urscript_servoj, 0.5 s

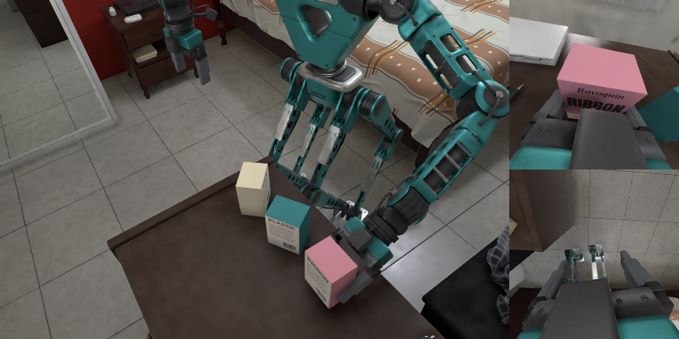R joints 97 40 -84 105 -82 99 -114, 430 -150 211, 0 0 -100, 0 -100 0, 94. L joints 28 62 -37 77 -80 16 143, 605 435 57, 88 -23 -42, -26 -97 -1, 84. Torso joints 80. Camera 903 611 749, -44 -52 -73, -69 72 -10
servoj([1.7007, 0.7003, -1.4685, 1.8323, -1.4249, 1.7242, -1.9932]) # right
rq_move(0) # right
servoj([0.4817, 1.0844, -0.6525, 1.3487, -1.3898, 0.2855, 2.4943]) # left
rq_move(28) # left
set_torso([0.080])

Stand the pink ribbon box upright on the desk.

servoj([0.4779, 1.0779, -0.6647, 1.3403, -1.3969, 0.2688, 2.5149]) # left
rq_move(34) # left
